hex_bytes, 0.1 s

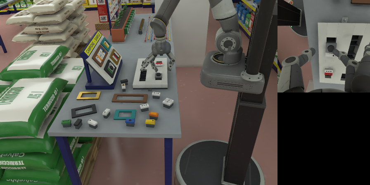R 103 675 1290, 6 100 0, -99 6 12, 57, tips 0 -40 176, 30 125 157, 0 41 180, -30 124 157. Base. Camera 773, -4 55 84, 100 7 0

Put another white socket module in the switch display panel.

9418287F77F4804857A45800800800800800800800800800800800800800800800
